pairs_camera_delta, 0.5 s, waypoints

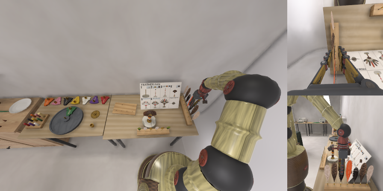R 452 87 883, 0 62 79, -100 2 -2, 22. Base. Camera 939, 0 -62 -79

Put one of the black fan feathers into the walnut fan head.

position x=+0 y=+0 z=+0 grip=-21 | base forward=+0 left=+0 turn_left=+0.0
